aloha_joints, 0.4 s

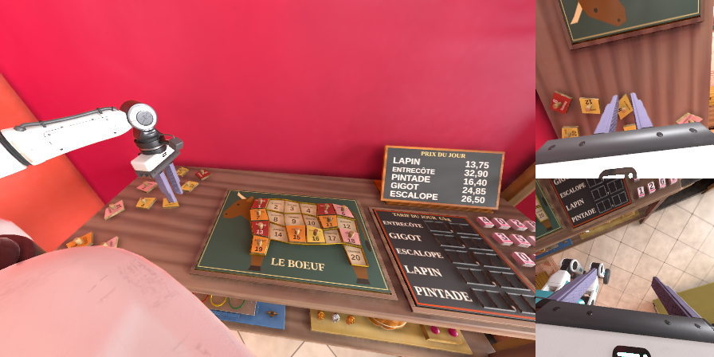R joints -5 115 31 109 -57 104 -149, 335 -382 270, 0 0 -100, 0 -100 0, 128. L joints 87 101 -86 104 92 -91 -61, 312 552 61, 1 -2 -100, -89 -45 0, 28. Torso joints 264. Base. Head 36 38. Camera 140 51 466, 64 46 -62, 59 -81 0
[1.517, 1.766, -1.493, 1.807, 1.605, -1.584, -1.066, 0.22, -0.088, 2.005, 0.548, 1.905, -0.999, 1.809, -2.594, 1.00, 0.264, 0.000, 0.000, 0.000, 0.628, 0.663]

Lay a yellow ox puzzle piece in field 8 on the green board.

[1.515, 1.788, -1.530, 1.713, 1.584, -1.551, -1.185, 0.22, -0.089, 2.004, 0.547, 1.907, -1.001, 1.807, -2.594, 1.00, 0.265, 0.000, 0.000, 0.000, 0.626, 0.663]
